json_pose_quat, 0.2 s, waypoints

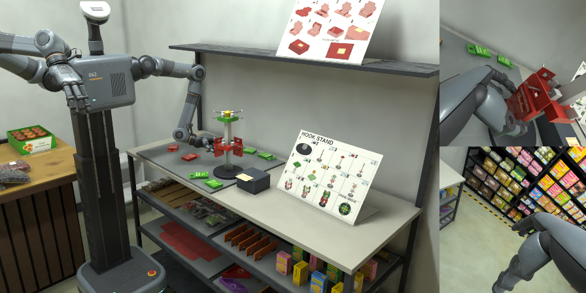R 524 -303 520, 0 0 -100, 100 0 0, 96, tips 17 -13 122, 29 106 123, 6 107 125, -18 107 121. L 357 454 120, 95 1 -33, 6 -98 17, 37, tips 17 -8 123, 26 -78 125, 6 -45 64, -14 -43 56. Base. Camera 1685 -734 806, -69 63 -35, 67 74 -1
{"right": {"position": [0.524, -0.303, 0.520], "rotation": [0.000, -0.707, -0.707, 0.000], "gripper": 0.096, "thumb": [0.017, -0.013, 0.122], "index": [0.029, 0.106, 0.123], "middle": [0.006, 0.107, 0.125], "ring": [-0.018, 0.107, 0.121]}, "left": {"position": [0.357, 0.454, 0.120], "rotation": [0.050, 0.811, 0.076, 0.578], "gripper": 0.037, "thumb": [0.017, -0.008, 0.123], "index": [0.026, -0.078, 0.125], "middle": [0.006, -0.045, 0.064], "ring": [-0.014, -0.043, 0.056]}, "base": [0.000, 0.000, 0.000]}

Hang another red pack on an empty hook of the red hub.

{"right": {"position": [0.525, -0.303, 0.520]}, "left": {"position": [0.351, 0.454, 0.120], "gripper": 0.041, "thumb": [0.017, -0.004, 0.123], "index": [0.027, -0.082, 0.125], "middle": [0.006, -0.045, 0.065], "ring": [-0.014, -0.043, 0.057]}}
